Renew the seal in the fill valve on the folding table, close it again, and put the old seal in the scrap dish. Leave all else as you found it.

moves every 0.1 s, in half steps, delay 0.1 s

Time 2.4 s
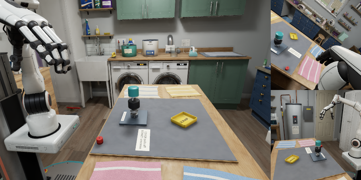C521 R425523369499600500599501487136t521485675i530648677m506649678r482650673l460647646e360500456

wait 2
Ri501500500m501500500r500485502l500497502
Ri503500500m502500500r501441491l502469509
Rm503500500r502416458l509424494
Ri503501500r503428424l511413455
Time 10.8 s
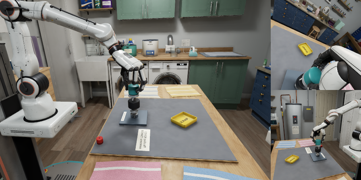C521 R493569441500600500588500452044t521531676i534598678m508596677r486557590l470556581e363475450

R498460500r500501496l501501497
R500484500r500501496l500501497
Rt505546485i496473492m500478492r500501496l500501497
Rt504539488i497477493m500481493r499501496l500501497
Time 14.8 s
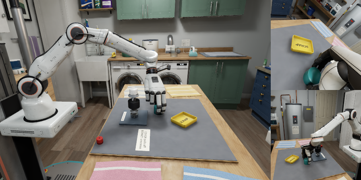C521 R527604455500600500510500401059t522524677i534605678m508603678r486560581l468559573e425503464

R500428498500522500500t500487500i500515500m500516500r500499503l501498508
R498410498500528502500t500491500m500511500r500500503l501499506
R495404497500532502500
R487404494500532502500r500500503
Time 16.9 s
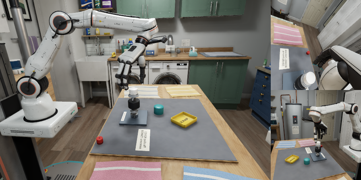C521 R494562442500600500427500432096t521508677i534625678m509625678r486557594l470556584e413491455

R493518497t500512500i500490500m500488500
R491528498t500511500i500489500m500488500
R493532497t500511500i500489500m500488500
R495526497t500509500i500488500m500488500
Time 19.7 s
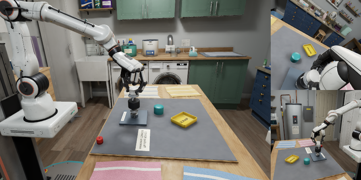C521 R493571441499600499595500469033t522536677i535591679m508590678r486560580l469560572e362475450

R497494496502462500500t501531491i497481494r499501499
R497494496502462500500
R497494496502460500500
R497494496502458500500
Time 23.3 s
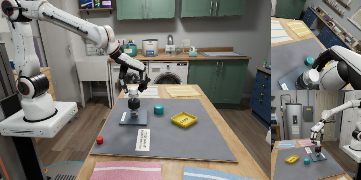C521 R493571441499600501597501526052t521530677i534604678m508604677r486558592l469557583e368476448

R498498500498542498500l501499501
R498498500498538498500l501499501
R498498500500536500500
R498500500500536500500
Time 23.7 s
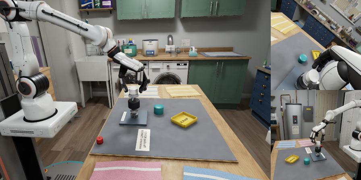C521 R493570441500600501600500494052t521530677i534604678m508604677r486557594l470556584e362475450

R498500500498536500500
R498498500498540502500
R498500500498544502500
R500500498498550502500
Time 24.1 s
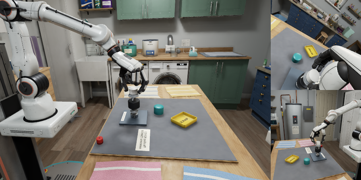C521 R493570441500600501594500465052t521530677i534604678m508604677r486557594l470556584e362475450

R498500498498560500500
R498500498496570501500
R498500500496578503500
R500500500499586504500
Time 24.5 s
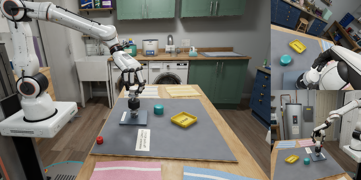C521 R493570441501600501567500426052t521530677i534604678m508604677r486557594l470556584e367476450

R500500500499590504500
R498502500499590504500
R496502501499592504500
R498502500499590504500
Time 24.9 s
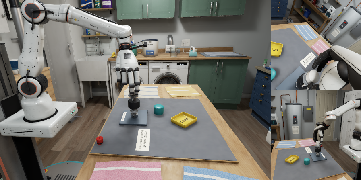C521 R493570441502600500504500400052t521530677i534604678m508604677r486557594l470556584e385478454

R498502500501590504500
R498502500501590504500
R498502500501576504500
R498502500503552504500
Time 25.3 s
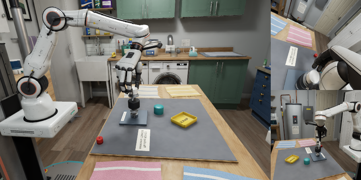C521 R493570441501600499441500419052t521530677i534604678m508604677r486557594l470556584e405487456

R496500501502528502500
hold
R496500501500502502500
hold
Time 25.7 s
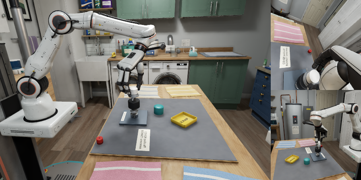C521 R493570441500600500427500431052t521530677i534604678m508604677r486557594l470556584e412491455

hold
R498498498t500502500i500497500
R498498498502496500500t500507500i500492500m501494501
R498498498502490500500t500512500i500487500m501489501
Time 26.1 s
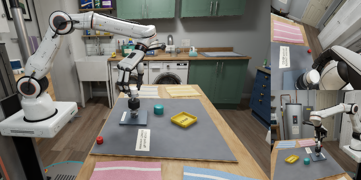C521 R493571441500600500427500431050t521531677i534602678m508603677r486557594l470556584e412491455

R498498498500482498500t500511500i500487500m500488500
R498498498500460498500t500498500i500487500m500487500
R495498497500436500500t500504499i499497499m500499499
R495498497500420500500t501512497i498495498m500498498r500501497l500500498
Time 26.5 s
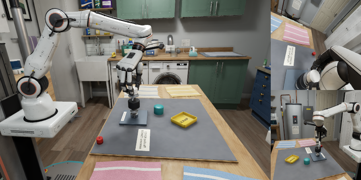C521 R493570441500600500445500416036t522533678i535591680m509591679r486557594l470556584e408488456

R498498500500412498500t501522495i498495497m500497497r500500496l501500496
R498498498500410498500t500522495i499492497m500495498r500500496l501501496
R498496498500408498500t500521495i499490497m500494498r500500496l501501496
R497496496502408498500r500500496l501501496
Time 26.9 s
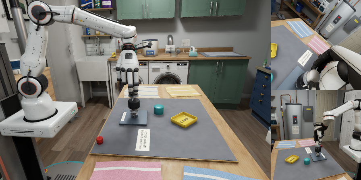C521 R493571441499600500509500400035t522536677i534592678m509592677r486557590l470556581e391480455

R495496497501408496500r500501496
R495496497501410496500r500501496l500501497
R498496498501414496500r500501496l500501497
R498496498501424496500
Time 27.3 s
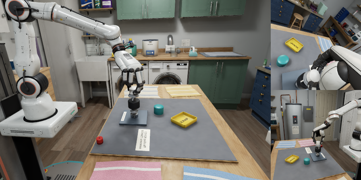C521 R493571441498600500570501429034t522536677i534592678m509592678r486558585l470557576e371476451

R497496496501438496500t499519495r500501496l500501497
R497494496502446498500
R497494496502454498500
R497494496502460498500i498489497m499493498r499502498l500501499
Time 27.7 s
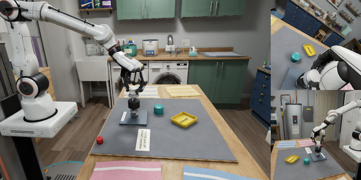C521 R493571441499600499595501469034t522537677i534593678m509593678r486559581l469559573e363475450

R499494496502462498500
R499494496502462498500
R499494496502462498500
R499494496502462498500
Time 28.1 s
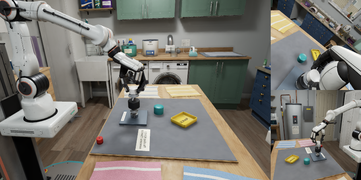C521 R493571441499600499600500494034t522537677i534593678m509593678r486560580l469560572e362475450

R499494496502460500500
R499494496502458500500
R499494496502454500500
R499494496502446500500
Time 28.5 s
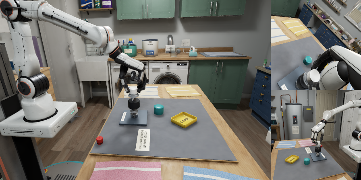C521 R493571442500600499596500529034t522537676i534593679m508593678r486560580l469560572e366476449

R499494496502440500500
R502492498502434500500
R502494498502428500500
R500494498502420500500
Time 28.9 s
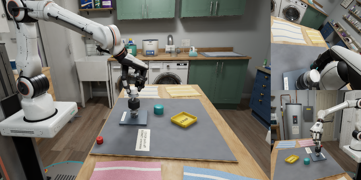C521 R493571442500600499572501569034t522537676i534593678m508593678r486560580l469560572e377477445

R500494498502414500500
R500494498502412502500
R500494498500412502500
R500494500500430502500
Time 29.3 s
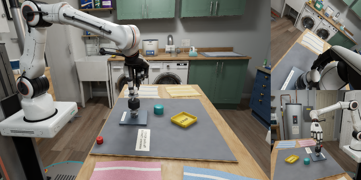C521 R493571442501600499515500599034t522537676i534593679m508593678r486560580l469560572e394482439

R500494500501452504500t499517496i498488497r500501499
R500494498501474504500
hold
hold
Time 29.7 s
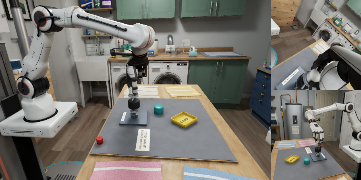C521 R493571442500600500484500599034t521537676i534593679m508593678r486561579l469560572e405488437

Rt499514497i498490497m500494498
R498494500500502500500t500505499i499496499m500498499
R498494498500508500500t500499500i500501500m500501500
R500494498500518500500i500502500
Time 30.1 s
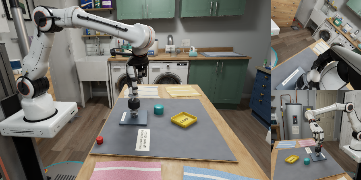C521 R493570442500600500485500599036t521536677i534593679m508593678r486561579l469560572e406488437

R500494498500540500500t501499500i500502500m500502500
R498496498500562500500t500498500i500502500m500502500
R498498498500578498500t501495500i500505500m500506500r500499501l500499501
R498498498500586498500t500493500i500508500m500508500r500498506l501498505
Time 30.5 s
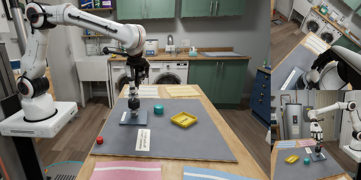C521 R493570441499600500521500598040t521535677i534597679m508596678r486561579l469560572e399484438

R496496499500586498500t500496500i500506499r500498505l500498504
R498496498500584498500r500498509l501498508
R496496499499576496500r500499506l500500505
R496498499497570496500r500500505
